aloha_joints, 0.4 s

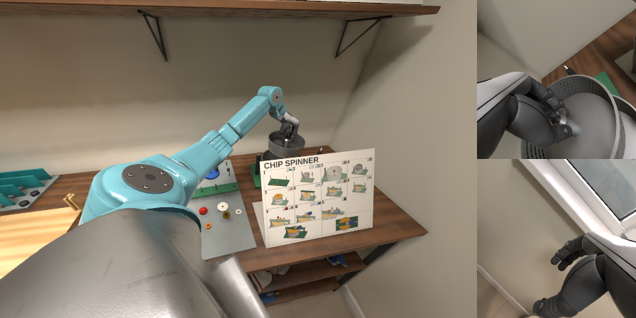R joints 24 78 3 129 65 -92 49, 411 -402 283, 0 0 -100, 97 -26 0, 60, tips 15 9 125, 24 84 126, 6 84 125. L joints 60 46 -16 66 54 -80 -15, 600 478 215, 1 1 -100, -99 14 -1, 11, tips 16 -32 124, 25 -58 126, 6 -58 125. Torso joints 358. Base. Head 58 38. Camera 98 73 577, 42 67 -61, 85 -53 0
[1.044, 0.802, -0.281, 1.143, 0.937, -1.396, -0.258, 0.12, 0.016, -0.032, 0.124, 0.025, -0.058, 0.126, 0.006, -0.058, 0.125, 0.426, 1.357, 0.058, 2.248, 1.138, -1.609, 0.861, 0.63, 0.015, 0.009, 0.125, 0.024, 0.084, 0.126, 0.006, 0.084, 0.125, 0.358, 0.000, 0.000, 0.000, 1.013, 0.656]

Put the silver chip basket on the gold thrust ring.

[0.944, 0.781, -0.261, 1.095, 0.978, -1.286, -0.370, 0.01, 0.018, -0.053, 0.116, 0.022, -0.045, 0.121, 0.006, -0.048, 0.120, 0.418, 1.357, 0.066, 2.248, 1.138, -1.609, 0.860, 0.62, 0.015, 0.009, 0.125, 0.024, 0.084, 0.126, 0.006, 0.084, 0.125, 0.358, 0.000, 0.000, 0.000, 1.010, 0.656]
